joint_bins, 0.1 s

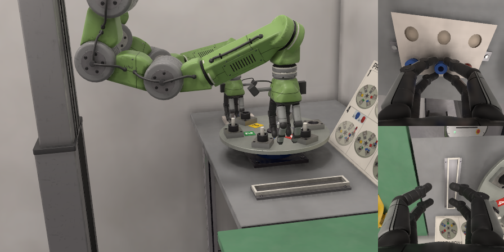R joints 12 -19 79 55 116 152 13, 475 -283 183, 0 0 -100, -1 100 0, 34, tips 19 -25 146, 18 25 146, -18 24 147, -18 -25 147. L joints 22 -10 52 53 140 118 -147, 469 358 32, -1 0 -100, 9 -100 0, 9, tips 18 11 147, 18 -14 147, -18 -12 147, -18 13 147. Torso joints 818. Base. Camera 111 -1532 645, 9 94 -31, 99 -12 -6

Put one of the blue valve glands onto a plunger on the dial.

128 128 128 128 128 128 128 68 128 128 128 128 128 128 128 128 128 128 128 128 128 128 128 128 128 128 128 0 128 126 128 128 130 128 128 130 128 128 127 128 128 128 128 128
